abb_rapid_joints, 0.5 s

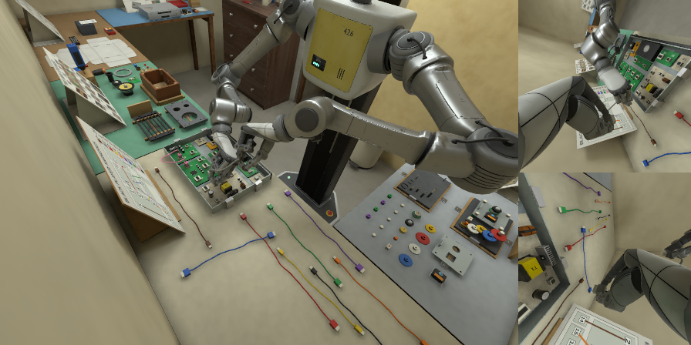R joints 37 29 -54 108 30 -45 -40, 651 28 150, 72 11 -68, -14 99 2, 4, tips 16 37 134, 17 66 135, 7 48 67, -11 46 60. L joints 59 67 -61 128 65 -43 -23, 611 134 293, 53 -3 -84, 4 100 -1, 7, tips 16 -34 134, 17 -64 136, 7 -49 67, -11 -46 60. Torso joints 819. Base. Camera 896 491 760, -47 -48 -74, -77 63 7
T_ROB_R: MoveAbsJ [37.1,28.6,-54.1,107.7,30.5,-45.2,-40.3], vmax, fine, tool0;
T_ROB_R: g_MoveTo 4.3;
T_ROB_R: Set_thumb [16.3,36.6,133.6];
T_ROB_R: Set_index [17.0,65.7,135.3];
T_ROB_R: Set_middle [7.4,48.3,67.4];
T_ROB_R: Set_ring [-10.8,46.2,60.0];
T_ROB_L: MoveAbsJ [58.8,66.5,-61.4,128.3,64.6,-43.0,-23.0], vmax, fine, tool0;
T_ROB_L: g_MoveTo 6.5;
T_ROB_L: Set_thumb [15.8,-33.7,134.3];
T_ROB_L: Set_index [16.8,-63.7,135.6];
T_ROB_L: Set_middle [7.2,-49.2,67.4];
T_ROB_L: Set_ring [-10.9,-46.5,60.0];
Set_torso [819.4];
Set_base [0.0,0.0,0.0];

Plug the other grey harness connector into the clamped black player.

T_ROB_R: MoveAbsJ [30.3,38.4,-49.5,113.9,29.8,-42.0,-39.1], vmax, fine, tool0;
T_ROB_R: g_MoveTo 0.0;
T_ROB_R: Set_thumb [20.8,74.6,114.1];
T_ROB_R: Set_index [24.8,27.0,113.4];
T_ROB_R: Set_ring [-10.8,46.1,60.3];
T_ROB_L: MoveAbsJ [45.5,49.4,-63.1,122.5,30.2,-44.4,-14.1], vmax, fine, tool0;
T_ROB_L: g_MoveTo 0.0;
T_ROB_L: Set_thumb [22.8,-72.6,115.6];
T_ROB_L: Set_index [25.9,-24.7,113.5];
T_ROB_L: Set_middle [7.2,-49.2,67.5];
T_ROB_L: Set_ring [-10.9,-46.4,60.1];
